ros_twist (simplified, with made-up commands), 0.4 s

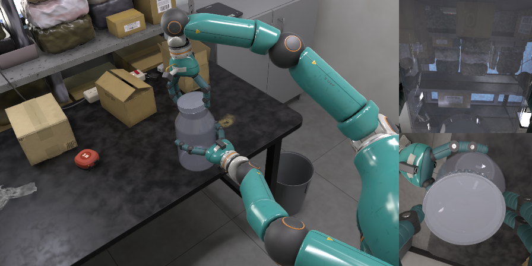R 541 -433 246, -11 7 -99, 81 -57 -13, 84, tips 0 -53 145, 12 47 147, -12 48 147. L 532 -429 117, 57 -82 -1, 82 57 0, 118, tips 0 70 146, 12 -65 147, -12 -65 147. Camera 529 439 872, 0 -76 -65, -100 5 -5

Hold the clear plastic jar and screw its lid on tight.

right_twist: {linear: {x: -0.006, y: 0.005, z: -0.009}, angular: {x: -0.12, y: -0.15, z: 0.00}}
right_gripper: {position: 0.069}
right_thumb: {thumb_x: 0.000, thumb_y: 0.000, thumb_z: 0.000}
right_index: {index_x: 0.000, index_y: 0.000, index_z: 0.000}
right_middle: {middle_x: 0.000, middle_y: 0.000, middle_z: 0.000}
left_twist: {linear: {x: 0.000, y: 0.000, z: 0.000}, angular: {x: 0.00, y: 0.00, z: 0.00}}
left_gripper: {position: 0.103}
left_thumb: {thumb_x: 0.000, thumb_y: 0.000, thumb_z: 0.000}
left_index: {index_x: 0.000, index_y: 0.000, index_z: 0.000}
left_middle: {middle_x: 0.000, middle_y: 0.000, middle_z: 0.000}
